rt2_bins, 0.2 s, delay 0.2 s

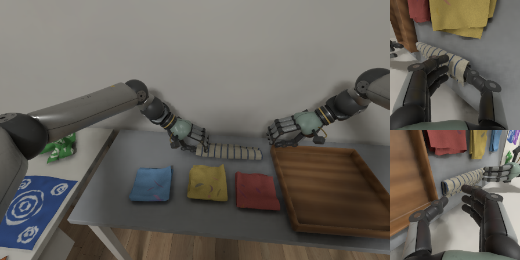R 637 -231 90, 0 70 -71, 0 71 70, 26, tips 0 -23 145, 23 21 146, 0 21 146, -23 21 147. L 637 30 34, -1 -69 -72, 2 72 -69, 25, tips 0 22 145, 23 -20 147, 0 -20 146, -23 -20 147. Base. Camera 140 6 550, 75 7 -66, 9 -100 0

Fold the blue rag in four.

0 128 128 128 128 128 128 202 128 128 128 128 128 128 128 128 128 128 128 128 128 129 128 120 129 128 227 128 126 128 128 130 128 128 129 128 128 130 128 128 128 128
